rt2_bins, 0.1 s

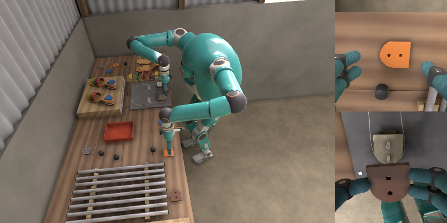R 297 -36 81, 0 -1 -100, -35 -94 1, 44, tips 0 -34 131, 12 28 130, -12 27 130. L 466 370 66, -2 -1 -100, 39 92 -2, 81, tips 0 49 146, 12 -48 146, -12 -48 146. Base. Camera 713 955 956, -28 -65 -71, -90 43 -4

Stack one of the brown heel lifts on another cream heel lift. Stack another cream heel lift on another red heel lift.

0 128 128 128 128 128 128 196 128 128 128 128 128 128 128 128 128 129 129 126 128 127 130 93 128 128 128 128 128 128 128 128 128 128 128 128
